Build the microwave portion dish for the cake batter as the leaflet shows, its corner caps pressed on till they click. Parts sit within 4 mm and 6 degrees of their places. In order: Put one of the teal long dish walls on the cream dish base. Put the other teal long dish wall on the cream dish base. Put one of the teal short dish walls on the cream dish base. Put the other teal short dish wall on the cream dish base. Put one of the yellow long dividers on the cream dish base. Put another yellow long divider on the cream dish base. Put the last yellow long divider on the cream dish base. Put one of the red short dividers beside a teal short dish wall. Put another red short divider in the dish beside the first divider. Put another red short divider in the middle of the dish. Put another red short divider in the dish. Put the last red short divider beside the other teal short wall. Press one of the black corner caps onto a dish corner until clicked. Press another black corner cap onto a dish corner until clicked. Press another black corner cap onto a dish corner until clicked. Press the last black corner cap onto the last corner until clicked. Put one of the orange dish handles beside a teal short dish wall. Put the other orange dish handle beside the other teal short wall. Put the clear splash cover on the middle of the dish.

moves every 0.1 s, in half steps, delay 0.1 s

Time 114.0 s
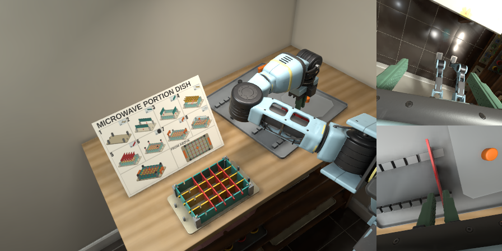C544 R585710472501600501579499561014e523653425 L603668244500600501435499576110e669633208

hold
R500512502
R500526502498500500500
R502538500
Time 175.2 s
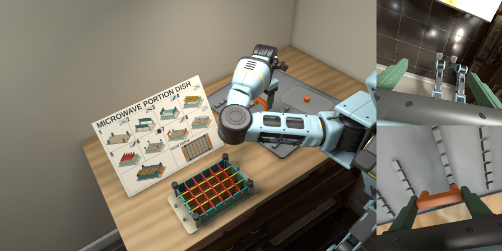C544 R545700470500600501552501415077e513656401 L597668262500600501440499580110e661631222

R451500372498502498500e526516351
R451500372e545496348
R449500374500502500500e562498352
R451498374e571518366
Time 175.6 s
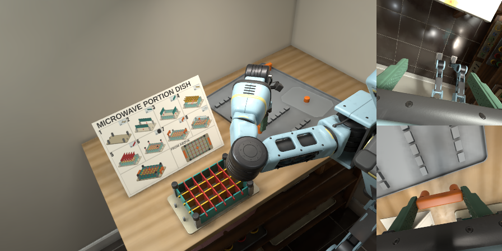C544 R533700439501600500551500414077e522657360 L597668262500600501441499580110e661632222

R451498376498502500500e576526381
R454500383e576526403
R462502401e570520424
R474510434e546522454
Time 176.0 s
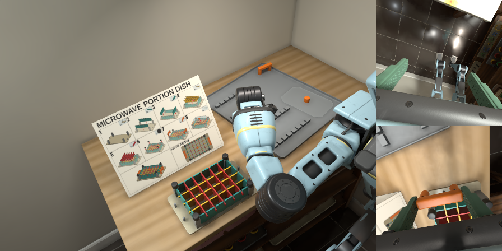C544 R524700416501600501550500414077e535661341 L597668262500600501441499580110e661631222

R485514465e520530480
R493510487e505524494
hold
R500500500
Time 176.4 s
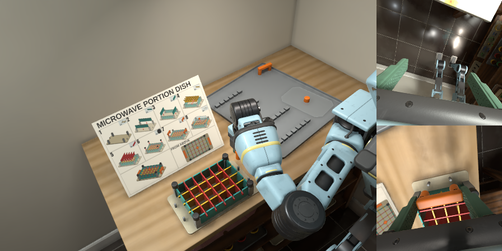C544 R521702406501600500550500414077e541666335 L597668262500600501441499580110e661632222

hold
hold
R500508502
R500520502
R502536502498500498500
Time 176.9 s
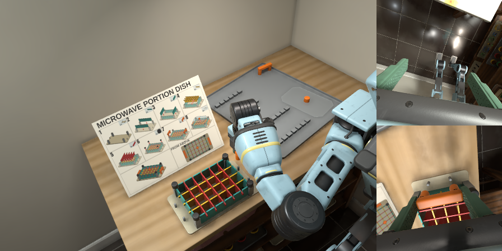C544 R521703406501600500550500414077e541668335 L597668262500600501441499580110e661632222

R502548500
R500544500
R500534500e504536500
R500522500e504530498
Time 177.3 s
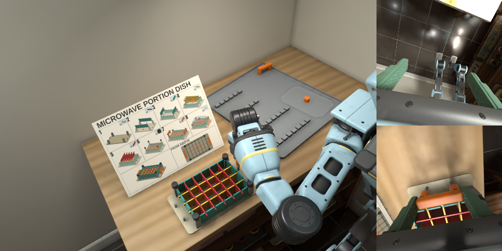C544 R521712406502600499550498414077e541673335 L597668262500600501441499580110e661632222

R500516500
R500516500
R500518500
R500516500
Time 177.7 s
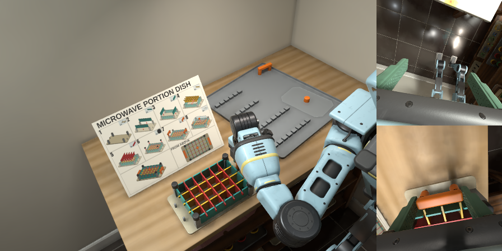C544 R521716406502600499550498414077e542677335 L597668262500600501441499580110e661632222

R500516500
R500514500
R500510500
R500504500
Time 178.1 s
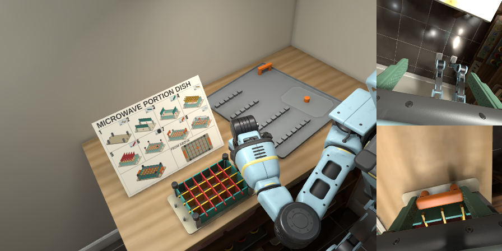C544 R521720406502600499550498414077e543680335 L597668262500600501441499580110e661632222

R500504500500500500500
hold
hold
R500500500500500500500
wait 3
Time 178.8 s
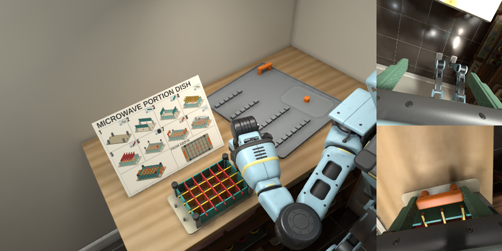C544 R521720406501600500550499413077e543680335 L597668262500600501441499580110e661632222

R500500500500500500513
hold
hold
hold
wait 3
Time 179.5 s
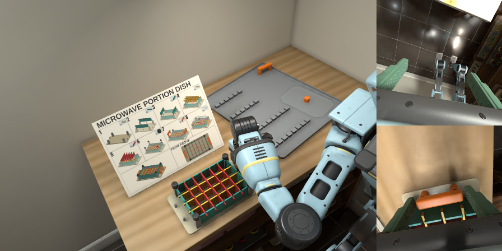C544 R521720406501600500550499413090e543680335 L597668262500600501441499580110e661631222

hold
R500486500
R500468502
R503438508
R508422521e475438514
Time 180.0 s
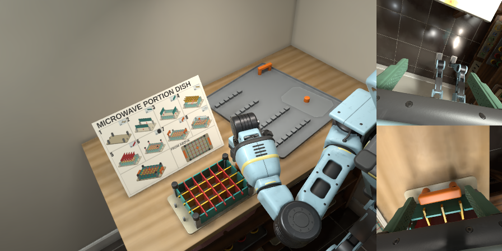C544 R521715407501600500550499414090e542678335 L597668262500600501441499580110e661631222

R519442563500506500500e451420542
R533474606500514500500e426430578
R539494627498526502500e417430609
R539500629498536504500e422448623
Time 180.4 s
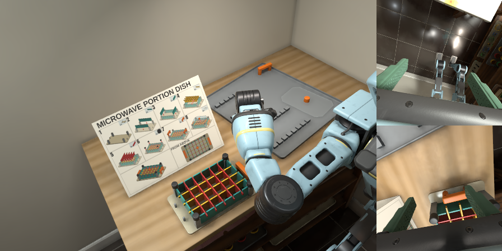C544 R526704423500600499544499410090e532663344 L597668262500600501441499580110e661631222

R539502627498542504500e431466632
R539500629501546506500e444482643
R539502631501546506500e456490648
R541500631501548506500e472488647
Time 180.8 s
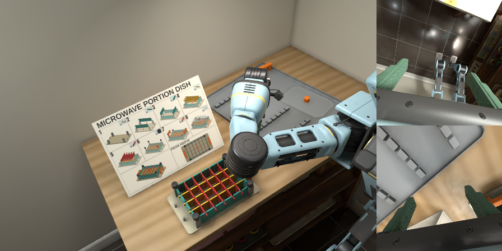C544 R534704451496600498513499401090e517654373 L597668262500600501441499580110e661632222

R539500629502548506500
R539500629502546506500
R539500631502546506500
R539500631504548506500
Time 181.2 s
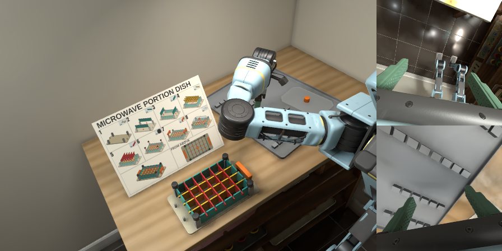C544 R543704479491600500478499402090e514652406 L597668262500600501441499580110e661632222

R537500631504548506500
R537500629504546506500
R539500631506546505500
R537500633506548505500
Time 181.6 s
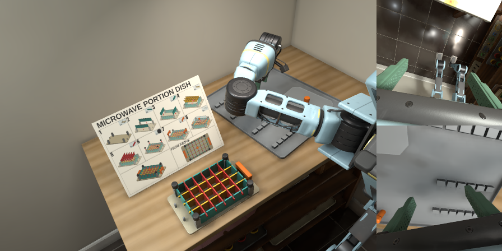C544 R552704507489599506446499416090e521654433 L597668262500600501441499580110e661632222

R537498631506548505500
R537498631506546505500
R537500631508542505500
R535502626508536503500
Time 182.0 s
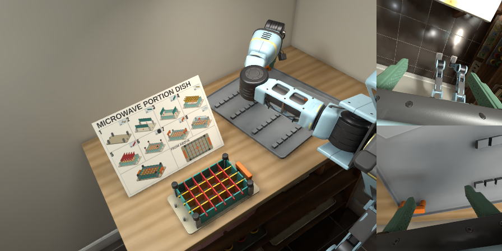C544 R560704535489599513420499440090e535659455 L597668262500600501441499580110e661632222

R529512610506526501500
R526526592504514502500
R515532561502506502500
R505532530
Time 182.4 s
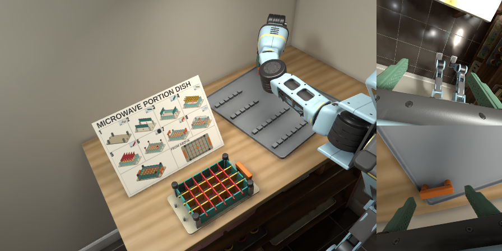C544 R568709557491598517411500454090e556667472 L597668262500600501441499580110e661632222

R497520510
R496508502
hold
hold
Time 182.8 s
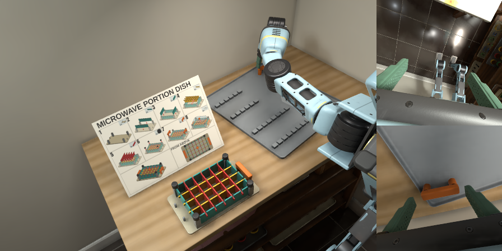C544 R568712559491598518411500454090e561669474 L597668262500600501440499580110e661632222

hold
R498510502
R496520504500500502500
R497528506
R497530506
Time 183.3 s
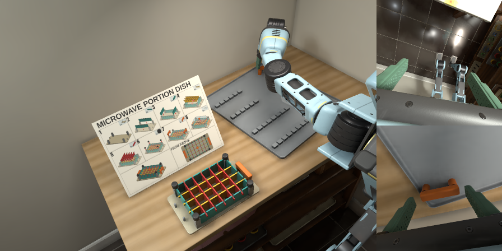C544 R567714560490598518411500454090e561669474 L597668262500600501441499580110e661632222

R496524504
R498516502
R500510502
R500506500
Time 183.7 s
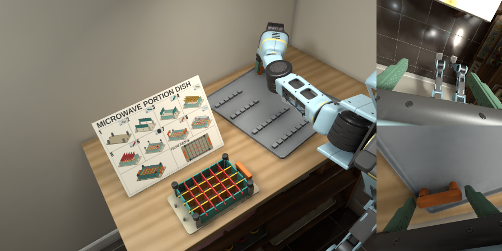C544 R567719561490598518411499454090e562670475 L597668262500600501441499580110e661632222

hold
R498500500
hold
R500500500500500500460
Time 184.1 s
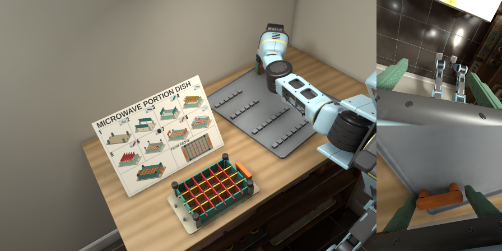C544 R567720561490598518411499454090e562670475 L597668262500600501441499580110e661632222

R500500500500502500460
R500500500500500500460
R500500500500500500460
R500500500500500500490
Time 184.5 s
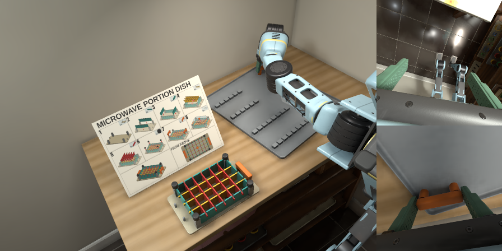C544 R567720561490598518411499454077e562670475 L597668262500600501441499580110e661632222

R500500500500500500490
R500500500500500500490
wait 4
R500486500
R500468498
R495442488
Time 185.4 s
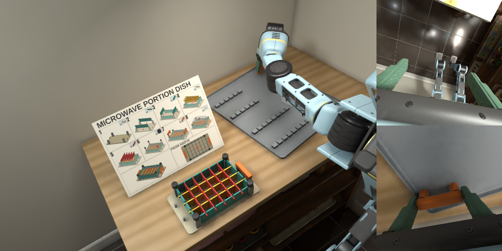C544 R567718561490598518411499454077e562670475 L597668262500600501441499580110e661632222

R488424473
R476432448500496500500
R468450424500492500500
R460466405500486500500
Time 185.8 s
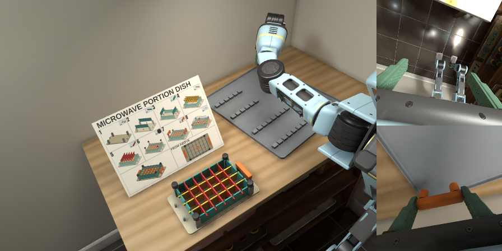C544 R563704553489598518412499452077e554666471 L597668262500600501441499580110e661632222

R455478389498478500500
R450490378498472498500
R450498378498470498500e419462396
R449500376498466498500
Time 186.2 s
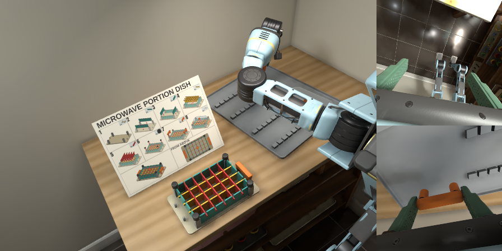C544 R553700529486598517421500438077e533659453 L597668262500600501441499580110e661632222

R449500376498466498500
R449502376498466498500
R449502376498466498500
R448500378498466500500
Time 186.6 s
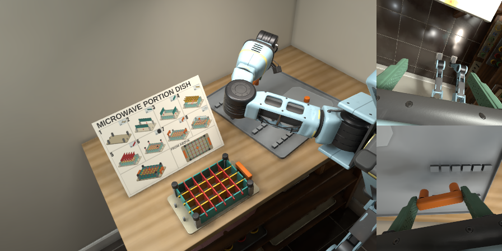C544 R542700502483598513439500421077e519653429 L597668262500600501441499580110e661631222

R444500378498466500500
R444500380498466498500
R442500380498466498500
R438500381498466500500
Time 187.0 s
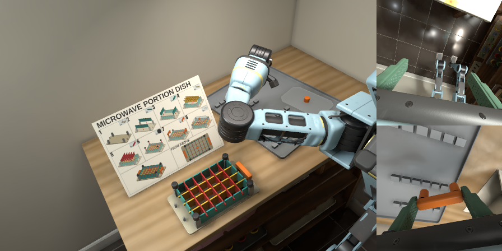C544 R530700476481598508461500408077e513653404 L597668262500600501441499580110e661631222

R434500383498466500500
R434500385500466500500
R432500385500466500500
R430500387498466500500e537506396
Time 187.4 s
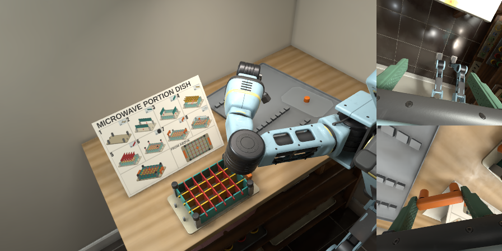C544 R515700448480598502488500401077e518656371 L597668262500600501441499580110e661631222

R428500388498466500500e544500402
R429500392500466500500
R427498392500466500500
R425498392498468500500
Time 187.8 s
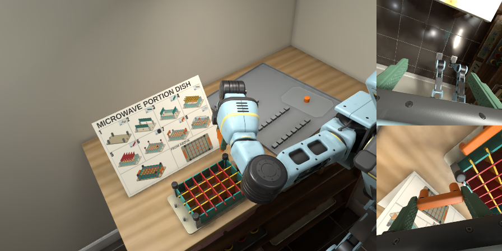C544 R501701427480598498511500401077e525657355 L597668262500600501441499580110e661632222

R425500392498468500500
R425500392500466500500
R425500394500468502500
R425500394498472502500e524500474
